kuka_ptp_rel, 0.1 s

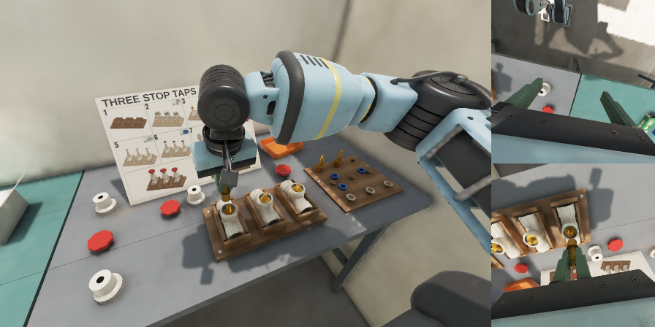R joints 133 30 -89 105 91 -91 74, 520 -105 943, 18 0 -98, -1 100 0, 11. L joints 140 64 -80 134 -66 102 -106, 349 260 995, 0 0 -100, 0 100 0, 110. Torso joints 335. Base. Camera 217 -32 1247, 73 -29 -62, -37 -93 0

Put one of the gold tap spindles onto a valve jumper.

R: PTP_REL {A1 -0.07, A2 0.39, A3 0.21, A4 1.37, A5 0.25, A6 -0.13, A7 1.03}
R: GRIP(0.0)
